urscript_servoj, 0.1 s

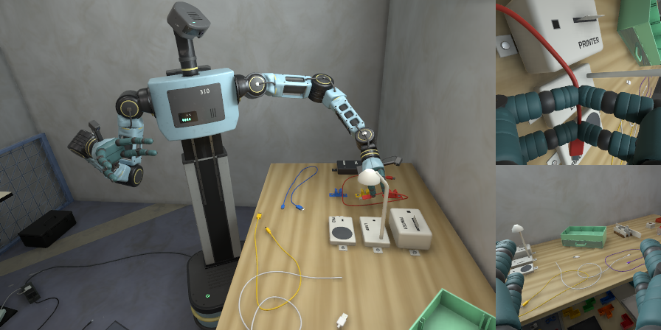R joints -2 14 25 138 -101 69 -117, 461 -206 341, 73 68 -6, 67 -73 -11, 112, tips 19 -66 131, 19 66 131, -19 66 131, -19 -66 131. L joints 15 83 -43 83 -32 18 -92, 543 492 89, 78 -25 -58, 41 -49 77, 0, tips 19 5 108, 19 -5 107, -19 -6 109, -19 5 108. Torso joints 735. Base. Camera 1203 -48 617, -89 17 -43, 24 96 -11
servoj([-0.0406, 0.2521, 0.4375, 2.4011, -1.7691, 1.2015, -2.0344]) # right
rq_move(0) # right
set_thumb([0.019, -0.066, 0.131]) # right
set_index([0.019, 0.066, 0.131]) # right
set_middle([-0.019, 0.066, 0.131]) # right
set_ring([-0.019, -0.066, 0.131]) # right
servoj([0.2685, 1.4554, -0.7470, 1.4556, -0.5648, 0.3207, -1.6085]) # left
rq_move(255) # left
set_thumb([0.019, 0.005, 0.108]) # left
set_index([0.019, -0.005, 0.107]) # left
set_middle([-0.019, -0.006, 0.109]) # left
set_ring([-0.019, 0.005, 0.108]) # left
set_torso([0.735])
set_base([0.000, 0.000, 0.0000])

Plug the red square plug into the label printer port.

servoj([0.0794, 1.3893, -0.5110, 1.4874, -0.3426, 0.1322, -1.9935]) # left
set_thumb([0.019, -0.005, 0.099]) # left
set_index([0.019, 0.009, 0.094]) # left
set_middle([-0.019, 0.010, 0.094]) # left
set_ring([-0.019, -0.011, 0.094]) # left
set_base([0.000, 0.000, 0.0001])
